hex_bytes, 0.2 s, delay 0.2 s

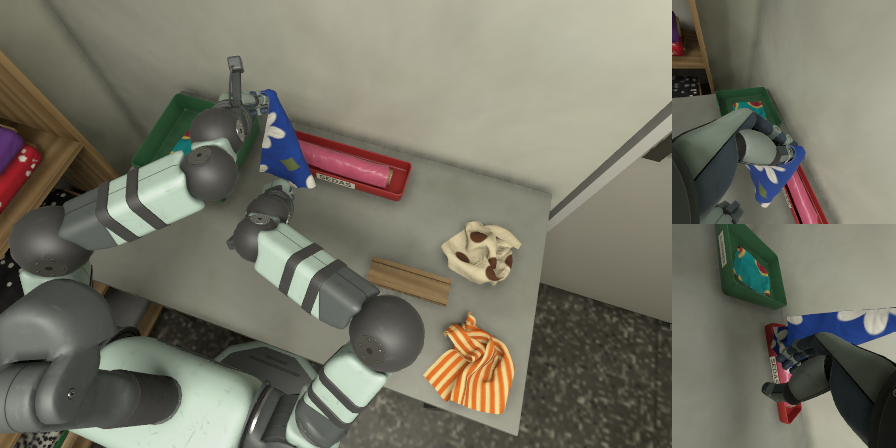R -115 747 370, 20 98 5, -25 0 97, 32, tips 13 17 105, 18 62 105, 3 61 105, -10 62 102. L -134 550 498, 61 45 65, 79 -41 -46, 0, tips 10 -36 105, 17 -42 105, 3 -42 106, -11 -39 102. Base. Camera 957, -1 91 41, 100 1 0

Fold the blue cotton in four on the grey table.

8FE93B7A18016CF7FD9ED8008008008008008008008008008008008008017FB7FC800800800FFF800800800800800800800800800800800800800800800
